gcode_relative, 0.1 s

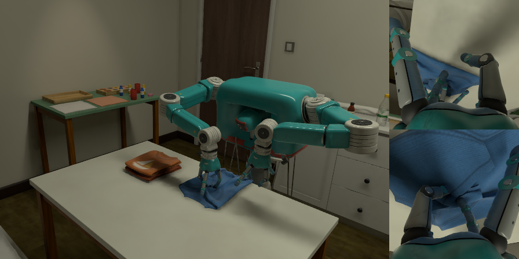R 408 15 20, -2 6 -100, -35 93 6, 21, tips 0 -17 123, 96 0 109, 0 17 123, -94 0 110. L 354 189 91, -3 -13 -99, 23 96 -14, 36, tips 0 24 123, 92 0 112, 0 -25 123, -96 0 109. Base. Camera 1294 719 655, -70 -63 -33, -68 73 3

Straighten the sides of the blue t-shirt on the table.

T1 G91 G1 X0.0 Y0.0 Z0.0 A0.0 B0.0 C0.0 S12.4
T2 G91 G1 X0.0 Y0.0 Z0.0 A0.0 B0.0 C0.0 S36.0
